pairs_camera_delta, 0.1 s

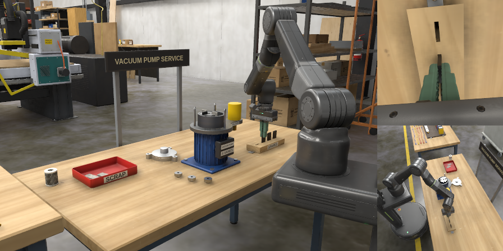R 353 42 1618, 0 97 25, -70 -18 69, 4. Base. Camera 514, 0 -97 -25

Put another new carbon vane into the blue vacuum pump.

position x=+0 y=-5 z=-1 rotation rx=+0.1 ry=+0.0 rz=+0.0 grip=-4 | base forward=+0 left=+0 turn_left=+0.0
